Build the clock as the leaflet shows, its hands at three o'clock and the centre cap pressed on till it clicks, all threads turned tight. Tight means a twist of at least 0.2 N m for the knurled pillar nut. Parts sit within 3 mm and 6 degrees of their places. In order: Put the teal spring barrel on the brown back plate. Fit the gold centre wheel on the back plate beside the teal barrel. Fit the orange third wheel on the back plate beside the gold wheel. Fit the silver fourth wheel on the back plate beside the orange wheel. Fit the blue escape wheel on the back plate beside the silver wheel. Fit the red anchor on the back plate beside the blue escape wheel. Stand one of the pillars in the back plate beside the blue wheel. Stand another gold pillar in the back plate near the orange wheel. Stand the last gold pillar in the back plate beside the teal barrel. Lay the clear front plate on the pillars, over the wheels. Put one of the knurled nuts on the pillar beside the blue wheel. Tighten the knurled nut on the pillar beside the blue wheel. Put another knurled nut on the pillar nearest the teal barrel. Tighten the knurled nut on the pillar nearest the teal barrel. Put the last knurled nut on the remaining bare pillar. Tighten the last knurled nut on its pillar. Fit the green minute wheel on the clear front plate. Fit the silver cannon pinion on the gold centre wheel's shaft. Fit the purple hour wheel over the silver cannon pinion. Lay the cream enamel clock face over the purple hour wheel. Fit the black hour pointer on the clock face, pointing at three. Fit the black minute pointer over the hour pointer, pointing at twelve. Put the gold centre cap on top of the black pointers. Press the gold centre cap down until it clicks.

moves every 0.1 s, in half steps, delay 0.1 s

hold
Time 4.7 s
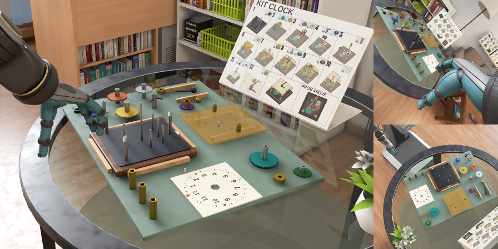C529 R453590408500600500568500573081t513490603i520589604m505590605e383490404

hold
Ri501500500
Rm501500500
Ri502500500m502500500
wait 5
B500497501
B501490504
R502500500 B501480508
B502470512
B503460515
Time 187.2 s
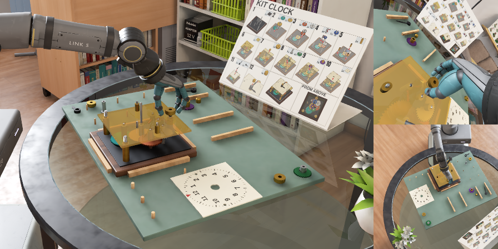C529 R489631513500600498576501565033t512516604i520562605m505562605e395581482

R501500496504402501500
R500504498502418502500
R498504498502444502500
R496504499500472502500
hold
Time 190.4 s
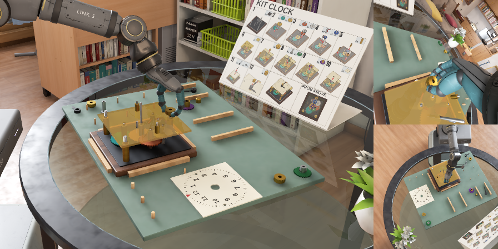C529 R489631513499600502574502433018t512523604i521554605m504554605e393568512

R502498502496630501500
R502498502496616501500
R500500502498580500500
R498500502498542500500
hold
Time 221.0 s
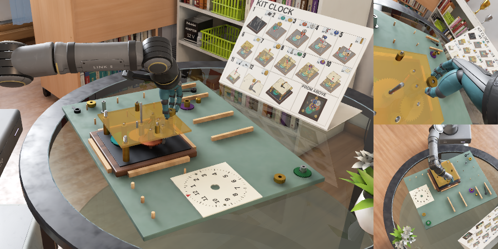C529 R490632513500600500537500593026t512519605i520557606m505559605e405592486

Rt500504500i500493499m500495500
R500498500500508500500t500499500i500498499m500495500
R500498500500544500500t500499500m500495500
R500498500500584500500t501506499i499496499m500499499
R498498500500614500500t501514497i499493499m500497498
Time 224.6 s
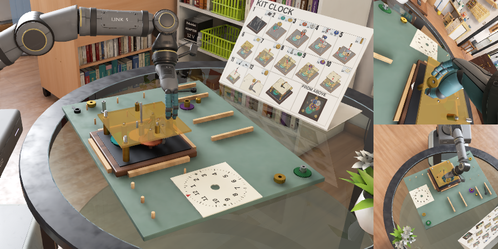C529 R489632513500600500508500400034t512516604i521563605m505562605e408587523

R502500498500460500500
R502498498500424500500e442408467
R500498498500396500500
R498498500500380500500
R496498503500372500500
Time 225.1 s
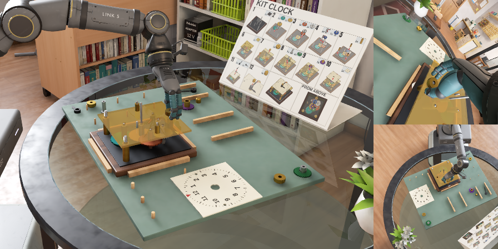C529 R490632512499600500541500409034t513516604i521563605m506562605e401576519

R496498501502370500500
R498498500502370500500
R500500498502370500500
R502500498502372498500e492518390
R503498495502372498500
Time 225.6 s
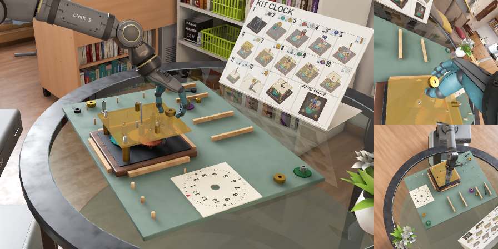C529 R489632513498600499599502488033t513516604i521563605m506562605e389565501

R503494495504370497500
R503494495504370497500
R503492495504370499500
R503496495504372499500
R501500494504404501500
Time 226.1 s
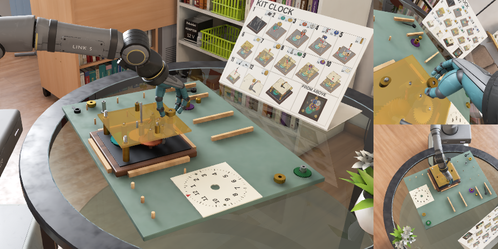C529 R490631513500600498575502566033t513516604i521563605m506562605e395578484

R497504494504444501500
hold
hold
R500500500
hold
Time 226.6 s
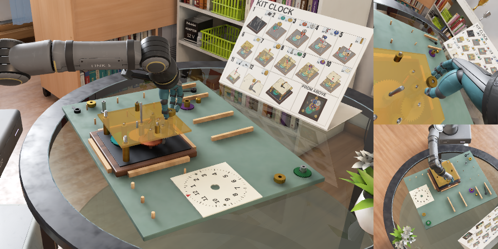C529 R489632513500600500541500591033t513516604i521563605m506562605e404591485

hold
Rt500501500m500498500
Rt500505500i499496500m500495500
R500500502
Rt500504500i500496500m500495500
Rt500504500i500496500m500495500
R500498500500506498500t500499500i500496500m500495500
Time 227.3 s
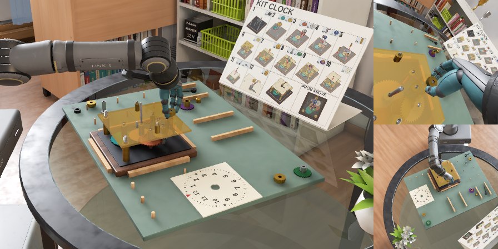C529 R490632513500600500541500591024t513520604i520558605m506556605e404591485

R500498500500542498500i500496500m500495500
R500498500500582500500i500496500m499500500
R498500498500614500500i500496501m500501500
R498502498500626500500i500496500
R498502498500630500500i500499500m500499500
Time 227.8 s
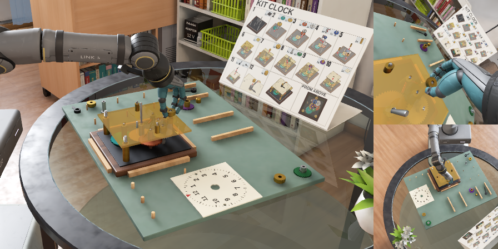C529 R490632513500600499571501571023t512518605i520553605m505554606e396581483

R500500498500630500500t501508499i499498499m500495499e463422608
R499498496500630498500t501514497i499495498m499492497
R499496496500630498500t502518495i499492497m499490496
R499496496500632498500t501516495i499492497
R499496496498632498500m500489496
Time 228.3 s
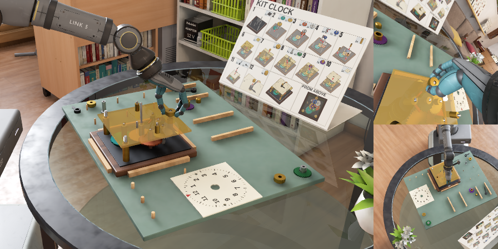C529 R490632513498600500599502485018t513523604i520552605m505555606e389565504

R499496496498632498500t500514496
R499496496496630499500
R498496498496626499500m499489495
R498496498496618501500
R496496501498590500500
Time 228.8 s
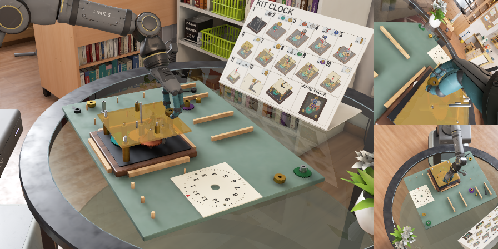C529 R490632513500600501538501408018t514523604i520552605m506554606e403579521

R496496501500552500500
hold
hold
hold
Rt499514496m500490496
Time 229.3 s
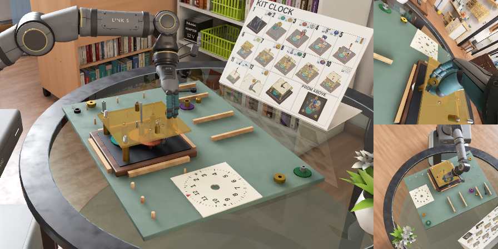C529 R490632513500600501508501400018t514523604i520552605m505554606e408587523

Rt499507498i499497499m500495498
Rt500499500i500501500m499500500
Rm499501500
Rt500498500i500501500m500501500
Rt500498500i500501500m500502500
Rt500497500i500502500m500503500
R500498500500500500500t499495500i499507500m500506499
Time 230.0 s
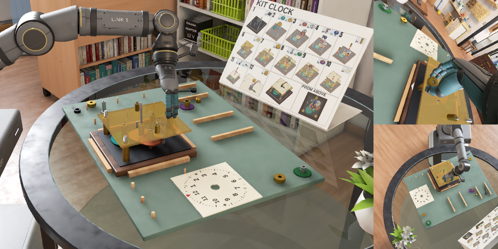C529 R490632513500600501508501400023t514521604i521555605m505557606e408587523

Rt499497500i499508499m500505499
R500500500t499498500i499505500m500503499
hold
hold
hold
R500500498500478500500
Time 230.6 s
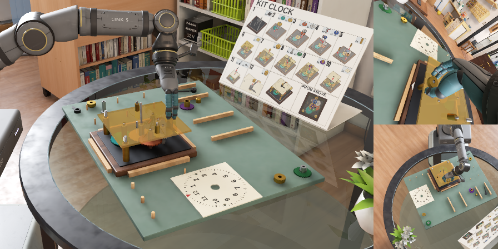C529 R490632513500600500508500400033t513517604i520562605m505563605e408587524

R500498498500446500500e456426477
R500498498500414500500
R498498500500392500500
R498498502500380500500
R498498500500374500500
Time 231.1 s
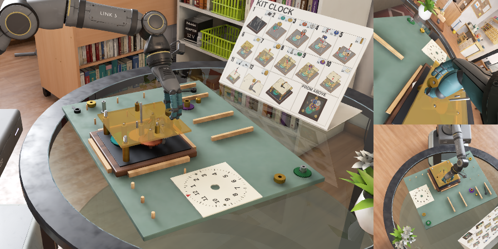C529 R490632513499600500546500411033t513517604i520562605m505563605e399574519

R498498500500372500500
R500498498502372500500
R500498498502374500500
R501498496502374498500e495520385
R502496498502374498500
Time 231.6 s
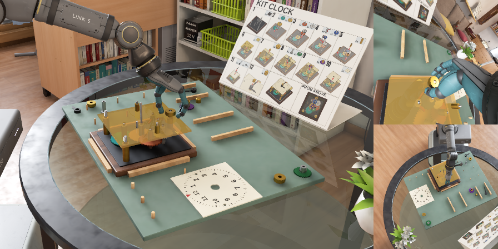C529 R489632513498600499600502492033t513517604i520562605m505563605e389566501

R503494495504372497500
R503492495504372499500
R503494493504372499500
R501496494504384499500
R501502494504422499500
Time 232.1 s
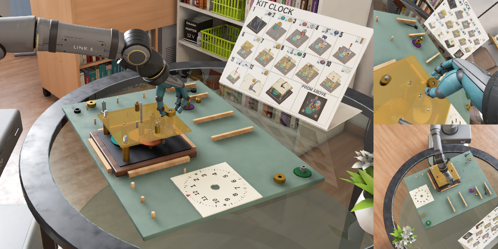C529 R490631513500600498567502575033t513517604i520562605m505562605e398583483

hold
R500502498502488502500
hold
hold
hold
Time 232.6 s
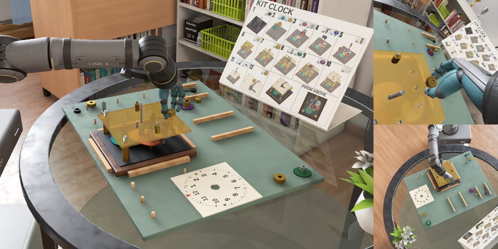C529 R490632513500600500545500589033t513517604i520562605m505562605e402589484

hold
Rt500503500i500496500m500497500
R498498500t500505500i500495500m500496500
Ri500495500m500496500
Rt500504500i500495500m500496500
R500500500t500503500i500495500m500496500
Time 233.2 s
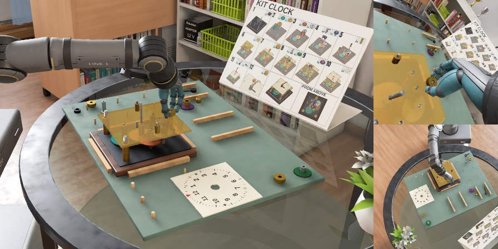C529 R489632513500600500546500589025t513520604i520557605m505559605e402589484

R500500500500506500500t500498500i500495500m500496500
R500500500500540500500i500499500m500496500
R500498500500580500500m500496500
R500500498500612500500m500496500
R498500498500624500500t500504499i500497499m500499499
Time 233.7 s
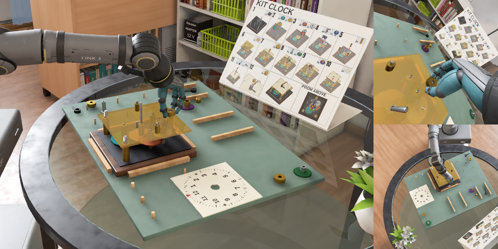C529 R490632513500600499567501574023t513519604i520555606m505554605e398583483

R498502498500628500500t501511498i499493498m500496498
R498500498500628498500t501517496i499491498m500493497
R500496498502628498500t502517496i499491498m500491497e483452614
R500496498502628498500t502515496i499491497
R500496498500628498500m499490496
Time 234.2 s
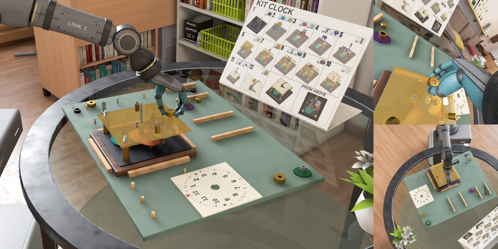C529 R489632513498600501598502482018t512523604i521553605m506555605e389565505

R500496498498628498500
R500496500496630499500t503514496
R500496500496628499500
R500496500496624499500
R500496500498618500500
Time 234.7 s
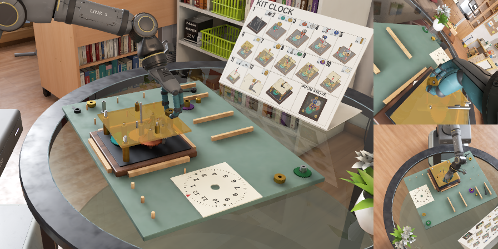C529 R490632513500600501553501415018t513522604i521552605m505554605e396570517

R498496502498588500500
R496496503498552500500
R496496503
hold
hold
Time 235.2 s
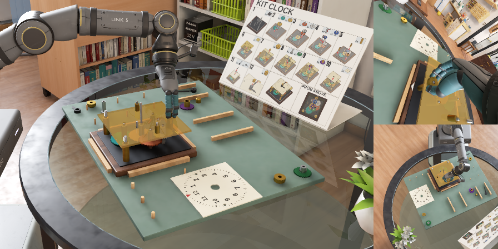C529 R490632513500600500508500400018t513522604i521552605m505554605e407587524

hold
Rt501510498i498495499m500495498
Rt500502500i500499500m500499500
Rt500499500i500501500m500501500
Rt500498500m500501500
Rt500498499i500501499m500501499
Rt500497499i500502499m500502499
Rt500495500i500507499m500506499
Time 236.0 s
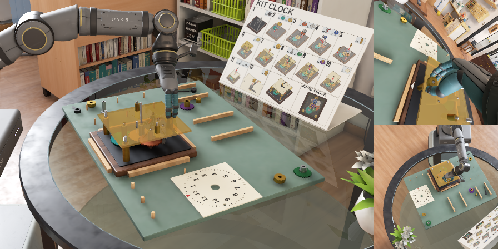C529 R490632513500600500508500400023t513520604i521555605m505556606e408587524

Rt500497501i499508500m500507500
Rm500504501
Ri499502500m500501500
hold
hold
R500500500500490500500i500500501
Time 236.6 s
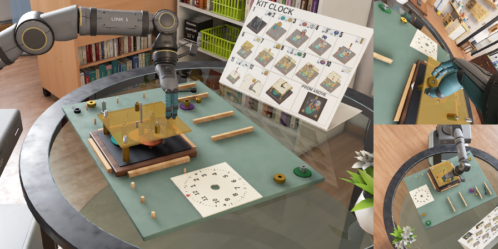C529 R489632513500600500508500400033t513517605i520562605m505562605e408587524

R500500500500456500500
R500498498500422500500e438406468
R498498498502394500500
R498498500502382500500
R498498502502378500500
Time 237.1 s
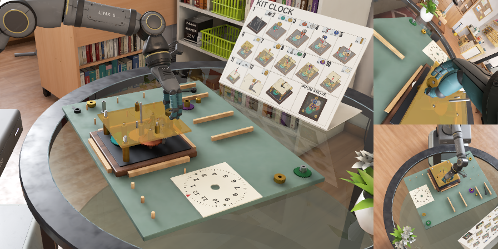C529 R490632513499600500557501418033t513517605i520563606m505562605e397571518

R498498500500376500500
R500498500500376498500
R500498498500376498500
R502498498502378498500
R502498498502378500500e507536381
